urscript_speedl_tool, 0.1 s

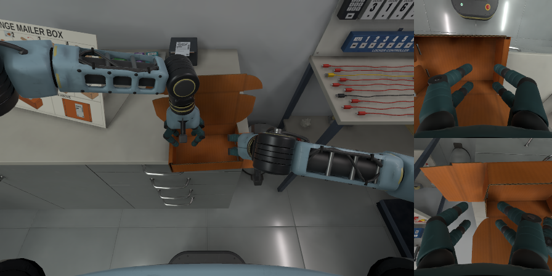R 114 497 312, -3 80 60, -100 0 -5, 48, tips 18 -33 132, 19 32 131, -19 31 131, -19 -32 131. L -64 495 328, -4 100 -1, -100 -5 -6, 35, tips 19 26 131, 19 -26 131, -19 -26 131, -19 26 131. Base. Head 0 56. Camera 1485, 0 83 55, 100 0 0

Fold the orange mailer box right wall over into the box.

speedl(in_tool([0.143, -0.176, 0.008, 0.00, 0.29, -0.01]), a=5) # right
rq_move(151) # right
set_thumb([0.000, 0.014, 0.000]) # right
set_index([0.000, 0.000, 0.000]) # right
set_middle([0.000, 0.000, 0.000]) # right
set_ring([0.000, 0.000, 0.000]) # right
speedl(in_tool([-0.013, -0.070, 0.141, 0.04, -0.04, 0.00]), a=5) # left
rq_move(174) # left
set_thumb([0.000, 0.000, 0.000]) # left
set_index([0.000, 0.000, 0.000]) # left
set_middle([0.000, 0.000, 0.000]) # left
set_ring([0.000, 0.000, 0.000]) # left
set_base([0.000, 0.000, 0.00])
set_head([0.00, 0.00])
